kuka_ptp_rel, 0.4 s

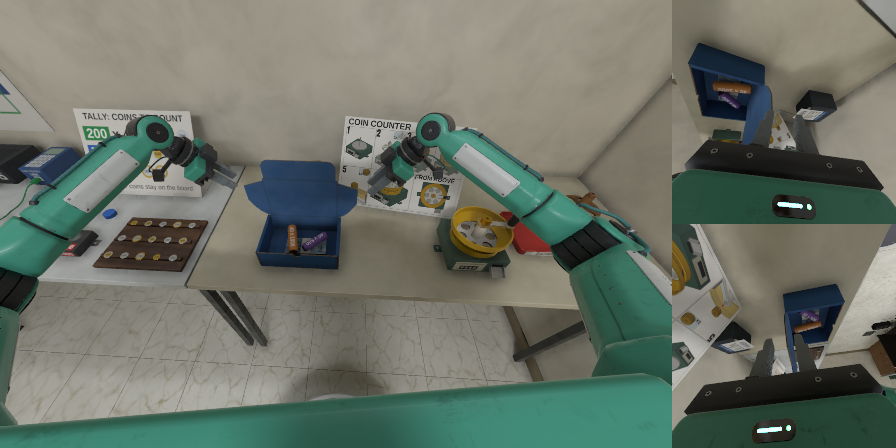R joints 63 39 -55 91 90 -77 -39, 662 -144 1002, 10 57 -81, -99 14 -2, 30. L joints 64 46 -54 84 89 -74 -52, 715 252 1004, 25 -52 -81, 97 19 17, 30. Torso joints 654. Base. Head -4 48. Camera 135 -5 1443, 66 -5 -75, -7 -100 0

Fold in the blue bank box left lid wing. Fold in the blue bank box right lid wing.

R: PTP_REL {A1 -0.14, A2 -0.13, A3 0.04, A4 -0.11, A5 0.28, A6 -0.08, A7 0.13}
L: PTP_REL {A1 3.09, A2 -5.99, A3 -0.52, A4 -12.06, A5 7.89, A6 -12.63, A7 -14.91}
